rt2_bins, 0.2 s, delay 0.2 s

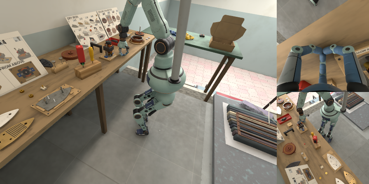R 292 -239 825, 0 0 -100, 99 12 0, 3, tips 0 -10 132, 8 5 131, -8 4 131. Base. Camera 193 950 1412, -7 -75 -66, -99 0 10

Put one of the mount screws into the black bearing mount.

0 128 128 140 129 127 128 254 128 128 128 128 128 128 128 128 128 128 128 128
